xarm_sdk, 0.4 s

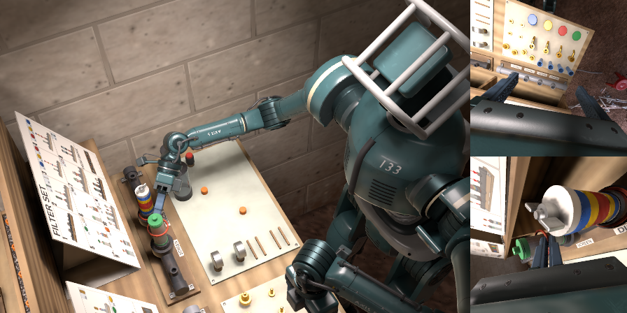R 540 -345 151, 61 52 -59, -26 -58 -77, 4. L 406 199 413, 0 0 -100, 0 100 0, 110. Base. Camera 721 586 1530, -27 -57 -78, -88 48 -5
right.set_servo_cartesian([540.1, -345.1, 151.4, -127.5, -12.8, -39.9])
right.set_gripper_position(34)
left.set_servo_cartesian([406.1, 199.0, 413.4, -180.0, 0.0, -180.0])
left.set_gripper_position(850)
base.move(0.0, 0.0, 0.0)

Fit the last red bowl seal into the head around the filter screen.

right.set_servo_cartesian([540.0, -344.6, 113.4, -126.5, -12.6, -40.0])
right.set_gripper_position(45)
left.set_servo_cartesian([406.1, 198.9, 413.3, -180.0, 0.0, -180.0])
base.move(0.1, -0.1, 0.0)
